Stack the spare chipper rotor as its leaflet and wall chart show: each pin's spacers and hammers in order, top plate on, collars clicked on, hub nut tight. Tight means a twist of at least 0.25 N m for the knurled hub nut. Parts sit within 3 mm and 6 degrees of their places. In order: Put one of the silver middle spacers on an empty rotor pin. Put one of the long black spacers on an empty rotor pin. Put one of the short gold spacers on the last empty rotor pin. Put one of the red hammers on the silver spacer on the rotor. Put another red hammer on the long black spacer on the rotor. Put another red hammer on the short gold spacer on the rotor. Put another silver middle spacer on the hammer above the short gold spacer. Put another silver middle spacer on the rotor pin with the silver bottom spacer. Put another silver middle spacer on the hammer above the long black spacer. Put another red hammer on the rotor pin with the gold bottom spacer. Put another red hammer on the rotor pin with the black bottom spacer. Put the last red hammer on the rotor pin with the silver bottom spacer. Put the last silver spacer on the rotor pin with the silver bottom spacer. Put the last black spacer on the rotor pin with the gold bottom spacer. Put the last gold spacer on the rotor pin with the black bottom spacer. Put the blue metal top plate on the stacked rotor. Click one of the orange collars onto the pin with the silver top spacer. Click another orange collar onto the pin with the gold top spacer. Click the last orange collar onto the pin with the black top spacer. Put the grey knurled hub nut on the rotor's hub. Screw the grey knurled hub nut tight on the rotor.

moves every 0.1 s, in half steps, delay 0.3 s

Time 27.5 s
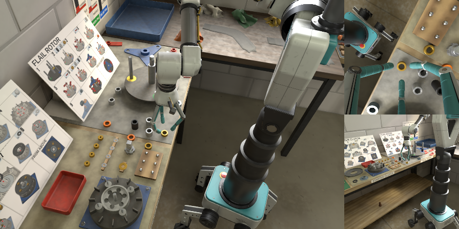C547 R504696414500600500403500525044t500472699i525514700m475514699e527579492

R501530499
hold
hold
hold
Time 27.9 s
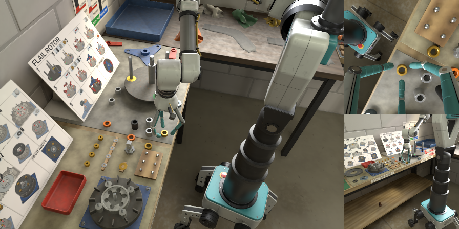C547 R504703414500600500403500525044t500472699i525514700m475514699e526584491

hold
Rt500504500i495497500m504497500
hold
Rt500504500i495497500m504498500
Rt500504500i495497500m504498500
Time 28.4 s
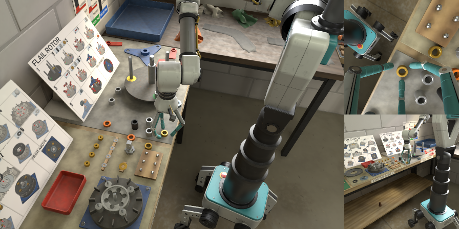C547 R504705414500600500403500525044t500472699i525514700m476514699e526585491

Rt500504500i495498500m504498500
Rt500504500i495497500m504498500
Rt500504500i495497500m504498500
Rt500504500i499500500m504498500
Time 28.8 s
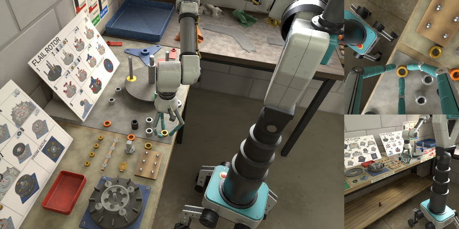C547 R504705414500600500403500525030t500478699i518510700m481511699e526585491

Rt500501500i498499499m501499500
Rt500506498i490494496m509495497
Rt500511496i483490493m515491494
Ri484491494m516491494
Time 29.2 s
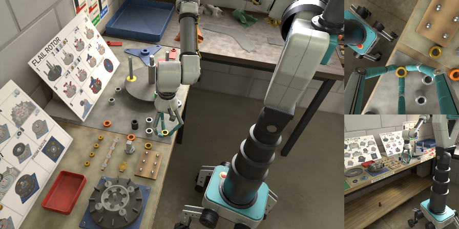C547 R504705414500600500403500525024t500482700i515509700m484510700e526585491

hold
Ri485492495
R500494497
R500488497i485493495
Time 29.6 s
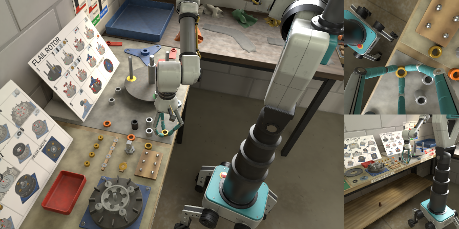C547 R504705415500600500403500525021t500483699i514507699m484509700e526585491

R497472503
R494454513e509462514
R479436538
R462422568
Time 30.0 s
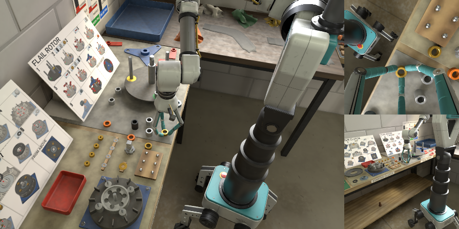C547 R504704414500600500403500525021t500483699i514507699m484509700e526585491

R448416596
R438418614
R434420621
R433422622501500499500
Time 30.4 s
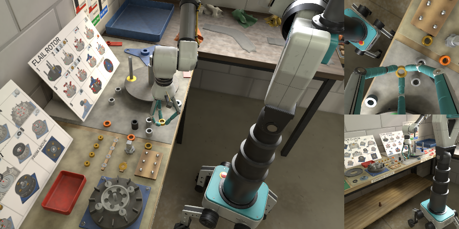C547 R500693422500600500403500525021t500483699i514508699m484509700e529577496

R433424622e550466556
R431426624
R430432625
R430436628
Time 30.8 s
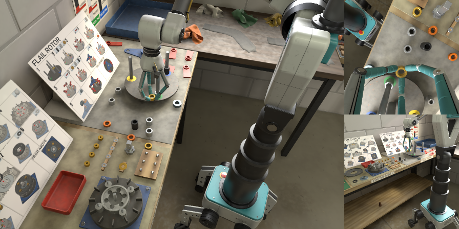C547 R488679443500600499403500525021t500483699i514508699m484509700e538570509

R430444628i484494494
R429450630e517504520
R434460618e509504511
R447472598m517492494
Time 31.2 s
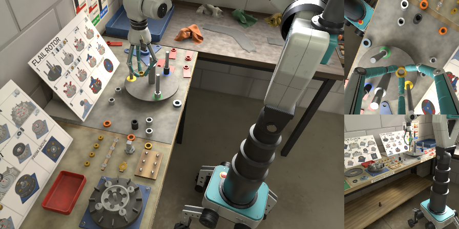C547 R476668465500600499403500525021t500483699i514508699m484509700e545567517

R465484565
R482492535
hold
hold
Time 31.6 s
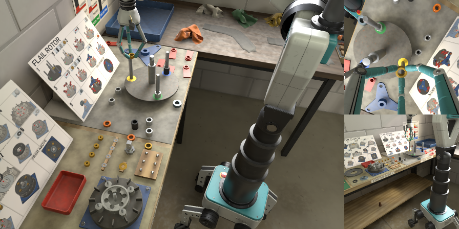C547 R465662485501600499403501525021t500483698i513508699m484509700e548567520

hold
hold
R501510493502500504500
R501522490502500507500
R502532491
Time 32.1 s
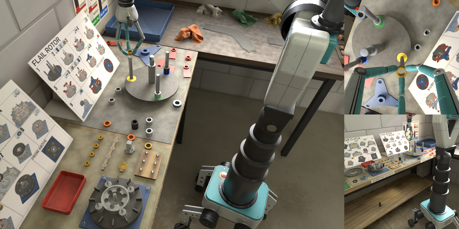C547 R464662488500600500403500525021t500483698i513508699m484509700e547568520

R501534496
R501546496
R501560496e489530498
R501580496e484542497
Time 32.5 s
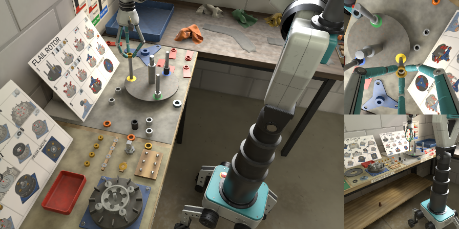C547 R463666488498600501403497525021t500483698i513508699m484509700e548569521

R503594497e481546494
R501602499t500508498i485494495m518492493
R501598499
R500576497
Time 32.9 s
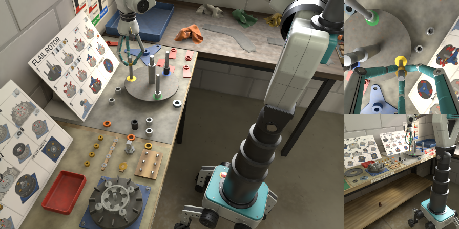C547 R463677488498600501403498525021t500483698i513508699m484509700e546574521

R501552496
R501524496
R503510497
hold
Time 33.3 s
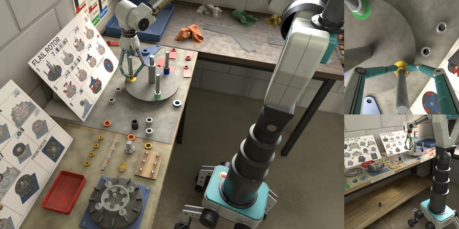C547 R463693488498600501403498525021t500483699i514508699m484510699e543583520

hold
Rt500506498i488496496m513493495
R500496497t500502500i496499499m504498499
Rt500499500i501500500m499500500
R500492497t500499500i501500500m499501500
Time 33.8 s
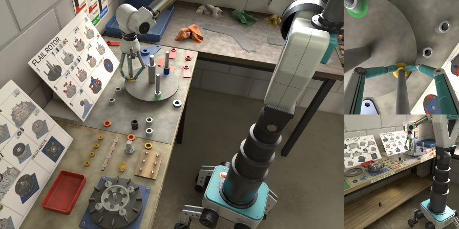C547 R463695488497600501403497525023t500483699i514508700m483510700e543585520

R501472499t500498500i501501500m499501500
R501444499t500498500i502501500m499501500
R501404499t500494500i506504500m496502500e512450505
R503372497t500492500i509505500m494503500e519434506
R501352496e520424502
R503350497e521428500
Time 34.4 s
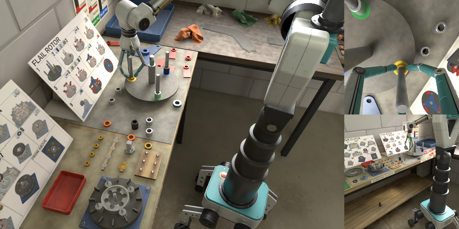C547 R463690488497600501403497525028t500480699i517509700m482511700e544583520

R503374497
R501404496t500499501m499500500
R501444496
hold
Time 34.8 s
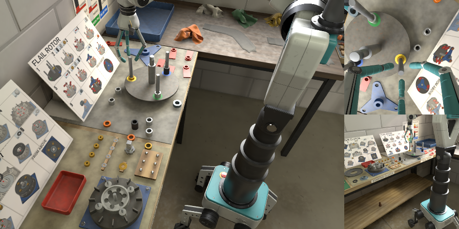C547 R463666488497600501403497525043t500472699i525514700m476514700e548571521

R501490499
hold
hold
hold
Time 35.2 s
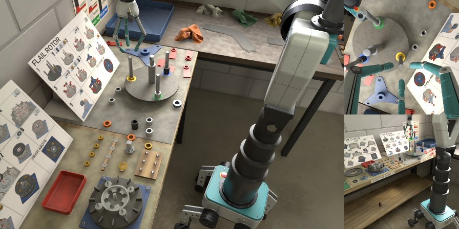C547 R463657488497600500403497525044t500471700i525514700m475514700e549565521

Rt500506501i498500501m501499501
Rt500531503i499502507m499500507
Rt500563497i482495511m515491511
Rt500584480i474491510m523486510
Rt500567473i475491504m523486504
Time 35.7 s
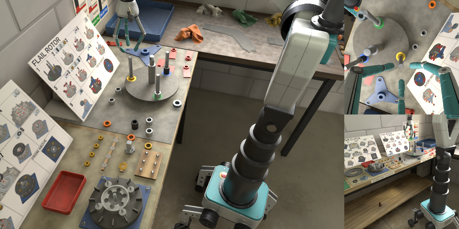C547 R463656488497600501403497525041t500477701i524514701m475514701e549565521

Rt500535480i486494500m513492500
Rt500513490i492496499m506496499
Rt500501499i495496498m503500499
Rt500483511i492492489m508498490
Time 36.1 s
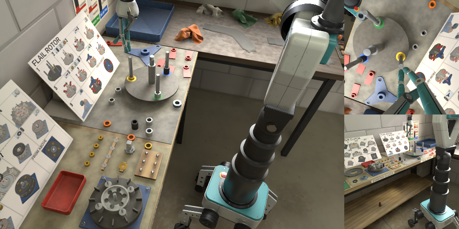C547 R463656488497600501403497525043t500570680i501509713m495500713e549565521

Rt500452522i506497467m496506468
Rt500441520i515501445m488512446
Rt500450510i517503449m481516450
Ri513503469m484514475
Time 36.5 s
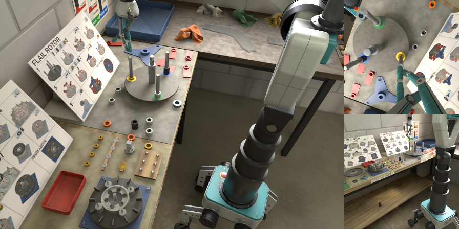C547 R463656488497600501403497525042t500563685i492504706m506492704e549565521

Rt500476507m497507487
Rt500493501i504502497m497502497
hold
R505502486t500498500
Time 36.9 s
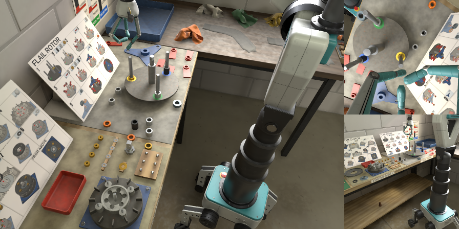C547 R463656488497600501403497525008t500504700i511507648m488507648e549565521

R510510466
R518524435
R526536405e479502478
R534546382e470506470
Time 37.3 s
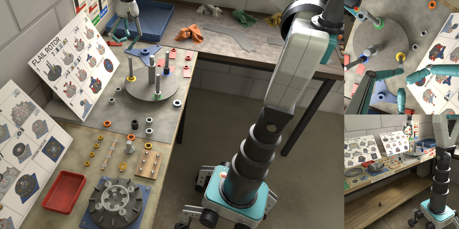C547 R464657487497600500403497525009t500500700i514508646m486508646e549565521

R539550371e464506462
R538552365499500499500e461510457
R540554363
R540554363
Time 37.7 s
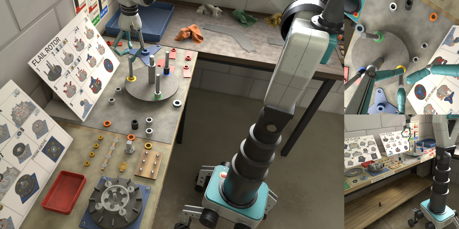C547 R468663471497600501403497525009t500500700i514508646m486508646e546565517

R540554363499500499500
R540554366
R541554365e451524423
R540554363499500499500
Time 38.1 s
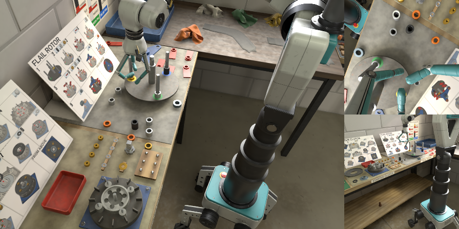C547 R474673448498600501403498525009t500500700i514508646m486508646e539567509

R540552363
R538554365
R539554368
R536550382e467538411
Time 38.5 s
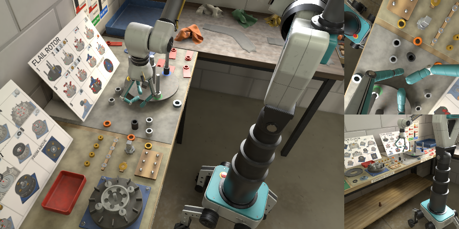C547 R481682425499600500403499525009t500500700i514508646m486508646e530571496

R529544405e476530428
R519532437500500500500
R510516468
R505506488
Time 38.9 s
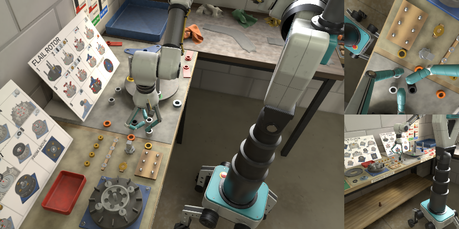C547 R487692404500600500403500525009t500500700i514508646m486508646e523578480

hold
hold
hold
R501514499
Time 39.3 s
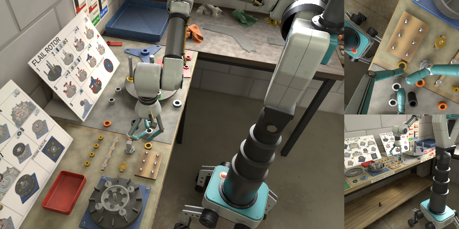C547 R489695398500600501403500525009t500500700i514508646m486508646e521580473

R500528497499500499500
R500534497
R499530499
R500524500
R501522499
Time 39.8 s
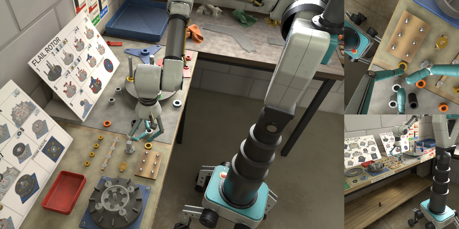C547 R489697398500600500403500525009t500500700i514508646m486508646e521582473

hold
hold
hold
hold
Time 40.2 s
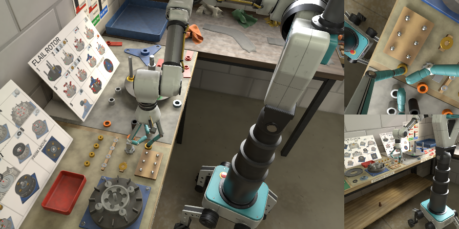C547 R489702398500600500403501525009t500500700i514508646m486508646e521586473

R510500507
R519500515
R525498523
R525498523
R519498515
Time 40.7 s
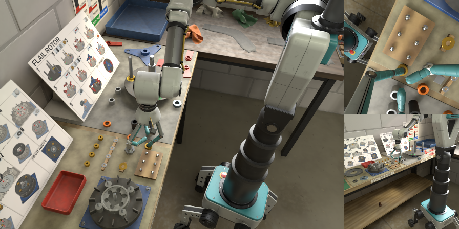C547 R489703398500600500403500525009t500500700i514508646m486508646e521586473

hold
hold
hold
R500474497e501480499
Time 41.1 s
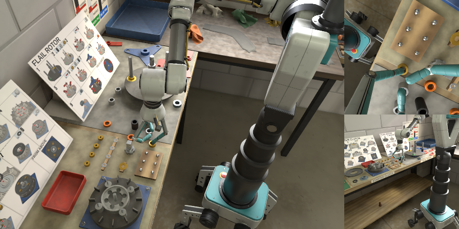C547 R493703402500600500403500525009t500500700i514508646m486508646e522585477

R500446497500498500500e503462506
R497420500500494500500e509448511
R494412503500484500500
R492428506500456500500
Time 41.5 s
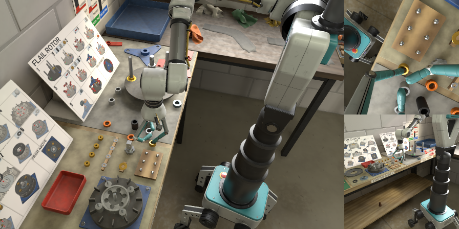C547 R493702402500600500403500525009t500500700i514508646m486508646e522584477

R490450505500426500500
R492468503500404500500
R490474505501394501500e503496508
R489476506501392501500e503496508
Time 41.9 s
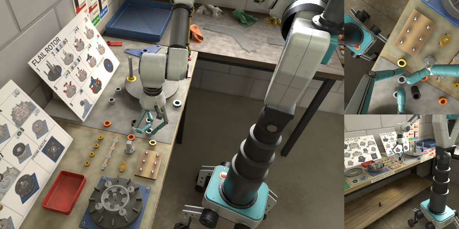C547 R492689403500600499401500515009t500500700i514508646m486508646e523576480

R488476508503390500500e503498508
R488476508501390499500e503500511
R486476506501390499500
R486476506500392500500
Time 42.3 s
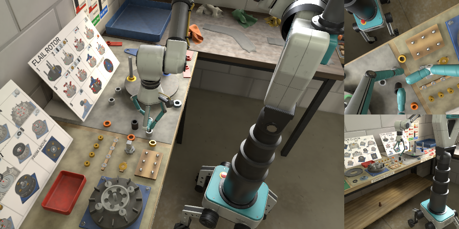C547 R490684404500600499409499458009t500500700i514508646m486508646e524575482

R486478506500392500500
R488476508500392500500e503502511
R486476509500390500500e502500507
R486476506501390501500
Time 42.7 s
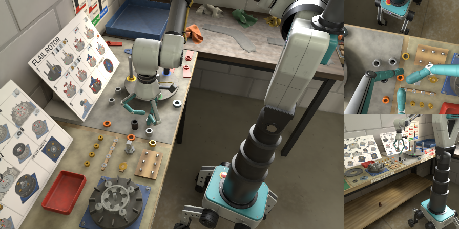C547 R488680406500600500453500411009t500500700i514508646m486508646e525575484

R486476506501390501500
R486478506500392500500
R488478508500394500500e503504511
R488478508500400500500e503500508
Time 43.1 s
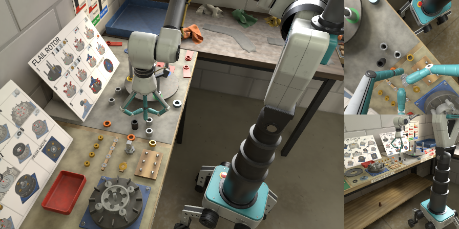C547 R486676408500600500516500401009t500500700i514508646m486508646e525575486

R489480506501412501500
R492484503500436500500
R494490500500458500500
R499496499500478500500
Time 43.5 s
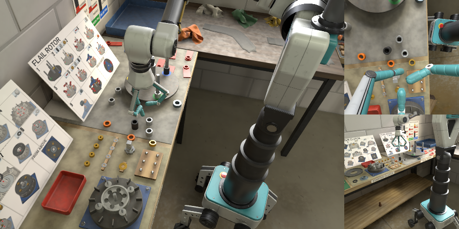C547 R483673409500600500571500430009t500500700i514508646m486508646e526576487

hold
hold
hold
Rt500492498
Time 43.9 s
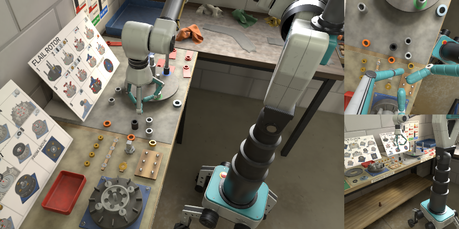C547 R482671410500600500589500455009t500500700i514508646m486508646e526577488

Rt500491499
Rt500476506
Rt500476506
R501498499t500476504
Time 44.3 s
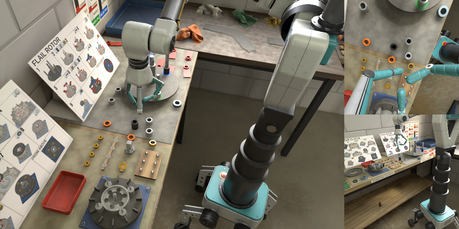C547 R482671410500600500590500456012t500495698i514508646m486508646e526577488

Rt500475502
Rt500475501
Rt500475500
Rt500475498
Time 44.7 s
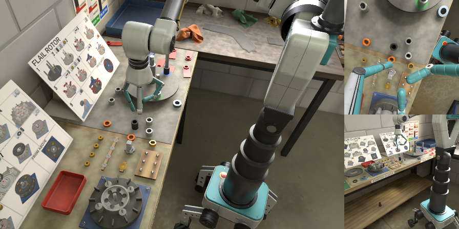C547 R482671410500600500590500456032t500465705i514508646m486508646e526577488

Rt500475496
Rt500475495
Rt500476493
Rt500476492
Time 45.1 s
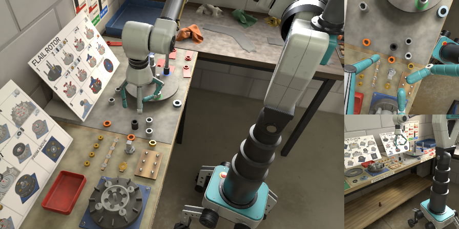C547 R482671410500600500590500456056t500429704i514508646m486508646e526577488

Rt500477491
Rt500483493 B502504505
Rt500487494 B508514519
Rt500490495 B515527537
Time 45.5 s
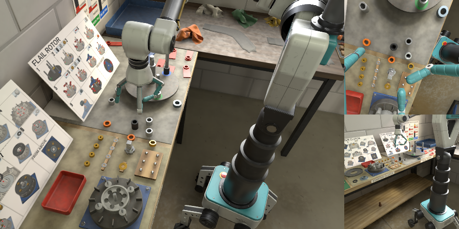C547 R482671410500600500590500456079t500395695i514508646m486508646e526577488

Rt500494497 B520538551
B522543556
B520540553
B516529541
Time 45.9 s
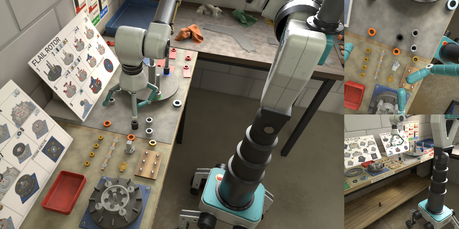C547 R476670398500600499593500463091t500376687i514508646m486508646e516577479

B509514522
hold
hold
hold
